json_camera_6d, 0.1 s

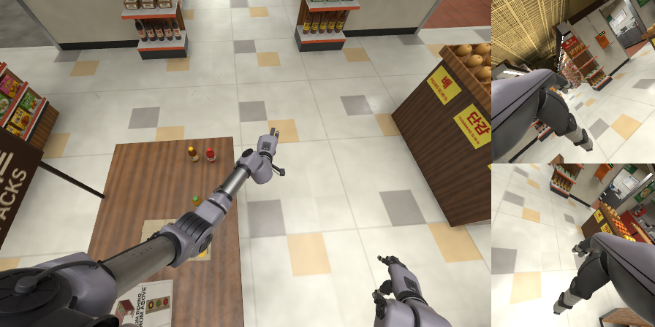R 439 371 666, 0 47 88, 50 -77 41, 96, tips 15 -12 123, 26 105 124, 5 106 125, -16 106 122, -40 102 103. L 120 -86 919, 15 -9 98, -21 97 13, 96, tips 15 12 123, 26 -105 124, 5 -106 125, -11 -40 66, -27 -37 60. Base. Head 30 62. Camera 961, 0 -47 -88
{"right": {"position": [0.439, 0.371, 0.666], "rotation": [-0.867, -0.440, 0.234, 0.498, -0.765, 0.408], "gripper": 0.096, "thumb": [0.015, -0.012, 0.123], "index": [0.026, 0.105, 0.124], "middle": [0.005, 0.106, 0.125], "ring": [-0.016, 0.106, 0.122], "little": [-0.040, 0.102, 0.103]}, "left": {"position": [0.120, -0.086, 0.919], "rotation": [0.966, 0.226, -0.127, -0.210, 0.969, 0.126], "gripper": 0.096, "thumb": [0.015, 0.012, 0.123], "index": [0.026, -0.105, 0.124], "middle": [0.005, -0.106, 0.125], "ring": [-0.011, -0.040, 0.066], "little": [-0.027, -0.037, 0.060]}, "base": [0.000, 0.000, 0.000], "head": [0.522, 1.081]}

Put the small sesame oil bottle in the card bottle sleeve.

{"right": {"position": [0.439, 0.371, 0.666], "rotation": [-0.867, -0.440, 0.235, 0.498, -0.765, 0.408], "gripper": 0.096, "thumb": [0.015, -0.012, 0.123], "index": [0.026, 0.105, 0.124], "middle": [0.005, 0.106, 0.125], "ring": [-0.016, 0.106, 0.122], "little": [-0.040, 0.102, 0.103]}, "left": {"position": [0.077, -0.131, 0.915], "rotation": [0.938, 0.291, -0.190, -0.224, 0.925, 0.307], "gripper": 0.096, "thumb": [0.015, 0.012, 0.123], "index": [0.026, -0.105, 0.124], "middle": [0.005, -0.106, 0.125], "ring": [-0.011, -0.041, 0.066], "little": [-0.027, -0.037, 0.060]}, "base": [0.000, 0.000, 0.000], "head": [0.522, 1.081]}
